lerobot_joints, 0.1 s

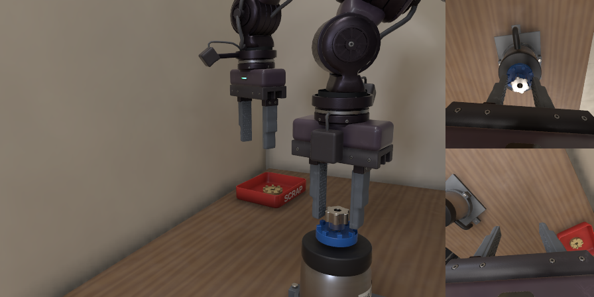R joints -25 130 23 108 -70 31 108, 449 -356 219, 0 0 -100, 39 -92 0, 66. L joints 116 -12 -104 87 -71 26 53, 379 -143 161, 0 0 -100, -68 73 0, 41. Torso joints 732. Base. Camera 552 300 358, -6 -97 -23, -100 7 -3
{"right_j1.pos": -24.8, "right_j2.pos": 130.5, "right_j3.pos": 23.1, "right_j4.pos": 108.2, "right_j5.pos": -69.6, "right_j6.pos": 31.5, "right_j7.pos": 107.9, "right_grip.pos": 60, "left_j1.pos": 115.6, "left_j2.pos": -12.3, "left_j3.pos": -104.5, "left_j4.pos": 86.7, "left_j5.pos": -70.9, "left_j6.pos": 25.8, "left_j7.pos": 53.5, "left_grip.pos": 37, "t1.pos": 731.7, "forward.pos": 0.0, "left.pos": 0.0, "turn_left.pos": 0.0}

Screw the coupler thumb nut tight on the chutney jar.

{"right_j1.pos": -24.9, "right_j2.pos": 130.5, "right_j3.pos": 23.1, "right_j4.pos": 108.2, "right_j5.pos": -69.5, "right_j6.pos": 31.4, "right_j7.pos": 107.9, "right_grip.pos": 60, "left_j1.pos": 114.8, "left_j2.pos": -12.3, "left_j3.pos": -104.0, "left_j4.pos": 86.6, "left_j5.pos": -71.6, "left_j6.pos": 25.1, "left_j7.pos": 81.2, "left_grip.pos": 37, "t1.pos": 732.7, "forward.pos": 0.0, "left.pos": 0.0, "turn_left.pos": 0.0}
